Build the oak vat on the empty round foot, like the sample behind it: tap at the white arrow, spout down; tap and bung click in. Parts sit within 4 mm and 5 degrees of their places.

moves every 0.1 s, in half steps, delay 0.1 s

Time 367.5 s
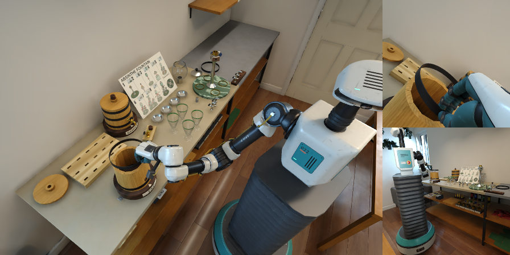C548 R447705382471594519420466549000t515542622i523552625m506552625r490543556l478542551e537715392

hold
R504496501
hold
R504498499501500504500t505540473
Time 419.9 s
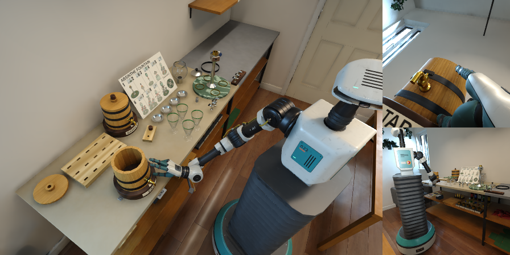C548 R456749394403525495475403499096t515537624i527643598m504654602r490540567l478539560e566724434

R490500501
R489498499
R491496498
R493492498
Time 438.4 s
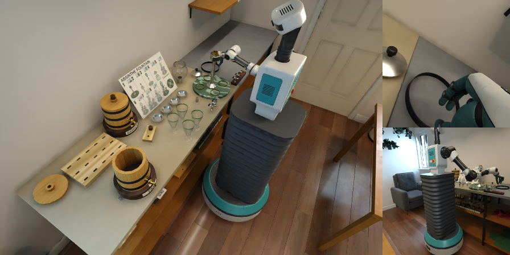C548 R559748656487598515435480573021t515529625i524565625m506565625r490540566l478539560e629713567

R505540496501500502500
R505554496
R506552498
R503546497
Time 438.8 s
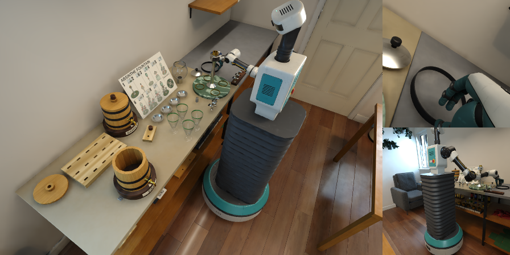C548 R560757656486598515435480573021t515529625i524565625m506565625r490540566l478539560e629714565

R501536498500500500500
R501518498
hold
Rt500499500
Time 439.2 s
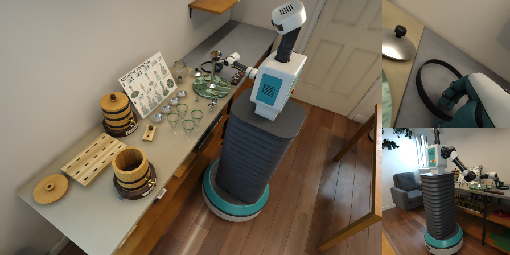C548 R560763656486598515435480573021t515529624i524565625m506565625r490540566l478539560e627715564

hold
Rt500504500i500496500m500495500
hold
Ri500496500m500495500
Rt500504500i500496500m500495500
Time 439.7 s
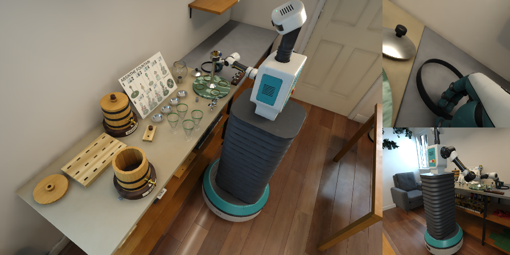C548 R561763656486598515435480574013t515533624i524562625m506561625r490540566l478539560e627716564

Rt500504500i500496500m500495500
Rt500504500i500495500m500494500
Rt500504500i500495500m500494500
Rt500504500i500495500m500495499
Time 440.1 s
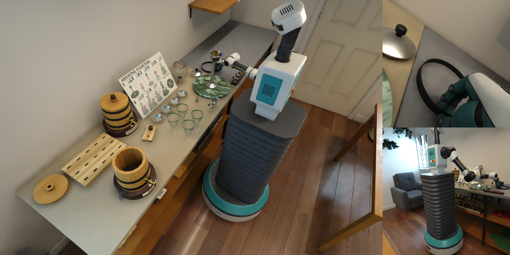C548 R561763656486598515435480573002t515538624i524556625m506554626r490540566l478539560e627716564

Rt500502500i500495500m500500499
Rt502518492i497492496m499490494r500500498l500500499
Rt505537479i495483491m498481488r500500497l501500497
Rt508548465i494476485m497474482r500500497
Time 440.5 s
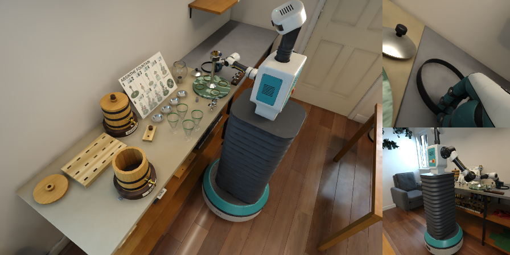C548 R561763656486598515435480574000t515540624i523553625m506553625r490540565l478539559e627716564

Rt508545467r500500497l501501497
Rr500500497
Ri494475486r500500497l500500498
R499492498t508544468m497474482r500500497l500500498
R499476498
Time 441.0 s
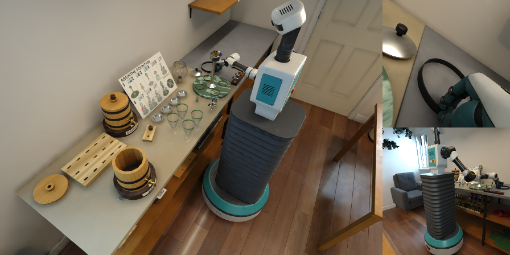C548 R561764656486598515435480573000t515543623i523553625m507553625r490540561l479540555e627716564

R499458498r500501497l500501498
R501448498
R501442498
R501430498501498502500i493474485m497473482r499501499l500501498
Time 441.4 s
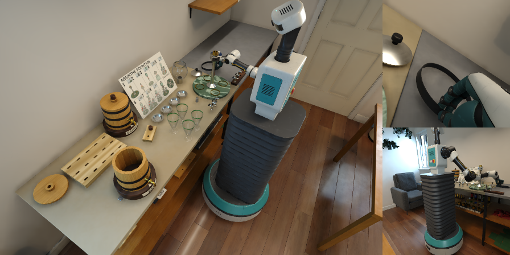C548 R560756656487598515435480574000t516543623i524553625m506553625r490541558l479541553e629715565

R503416497503498503500
R506402498503498503500
R506390498503498503500t507543469m497473481r500501499
R504382499504498505500
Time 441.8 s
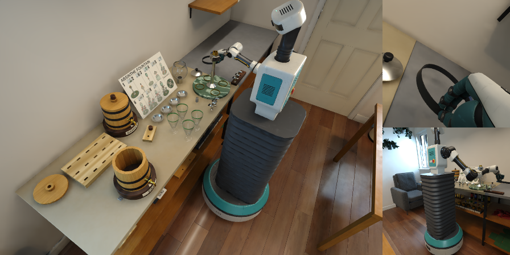C548 R561739656485598516435478573000t516543622i524553625m507553626r490542557l478542551e634711568

R504384499506498505500
R504384499506498505500
R504386499503498503500
R503382497504496505500
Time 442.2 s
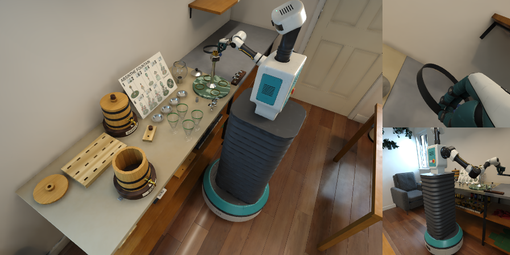C548 R562714656482596519434474571000t515543622i524553625m506553626r490542556l478542551e641701577

R503382497506496505500
R503386495
R498386492503496503500
R488388481504490505500
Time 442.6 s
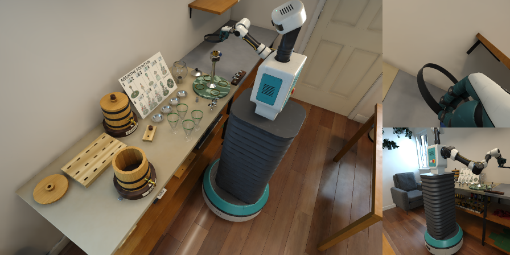C548 R562691656479596521433470568000t516543622i524553625m506553626r490542556l478542551e641691583

R478394467506484505500
R463410446506478505500
R453428433503472503500
R443444423501468502500
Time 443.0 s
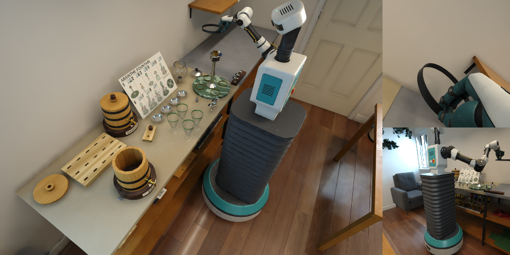C548 R555673647473594520425467557000t516543622i524553625m506553626r490542556l478542551e635687586

R438452419501466502500t507542470i493474484m497473480r500501500
R435462417501464502500
R434468420501462502500
R435476423501460502500
